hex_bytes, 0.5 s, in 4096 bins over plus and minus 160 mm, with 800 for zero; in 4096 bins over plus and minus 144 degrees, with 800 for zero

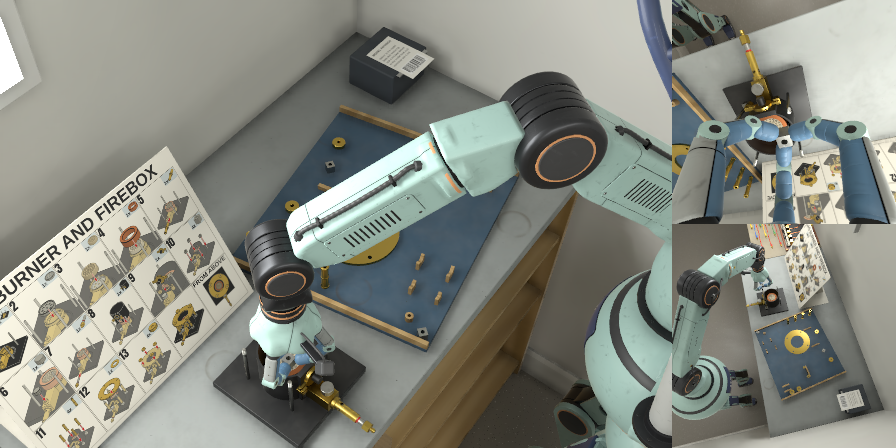R -69 1088 617, 0 100 1, -99 0 -12, 13, tips 0 -15 131, 12 7 132, -13 7 132. Base. Camera 1229, 0 78 62, 100 0 0

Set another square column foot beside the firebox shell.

86480F87D800800800FFF8007F78138127ED7FC7FA7EF7FD800800800
